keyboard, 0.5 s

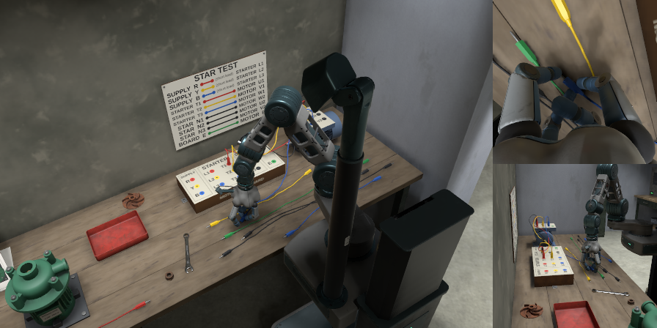R -83 1227 1060, -6 100 -5, 70 8 71, 3, tips 0 -45 158, 18 0 158, 0 -23 98, -9 0 152. Base. Camera 2006, -4 67 74, 100 7 0

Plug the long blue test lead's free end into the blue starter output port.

> x3 thumb 0 5 1 index -8 0 -2 ring 2 0 -2
